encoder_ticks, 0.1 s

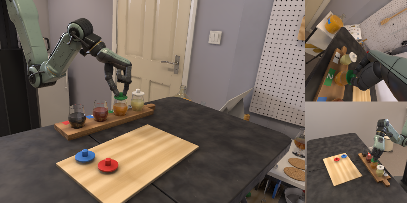R joints -2 14 121 23 -95 -55, 609 99 1044, 35 -14 -93, 49 87 5, 3, tips 19 40 148, 22 70 150, 8 53 78, -13 50 70. Torso joints 713. Camera 1181 -499 1293, -54 77 -32, 80 59 7
2021,2211,3424,2306,964,1426,3,19,40,148,22,70,150,8,53,78,-13,50,70,713

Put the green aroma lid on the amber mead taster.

2023,2212,3423,2311,963,1421,0,20,43,147,22,67,149,8,53,78,-13,50,69,713
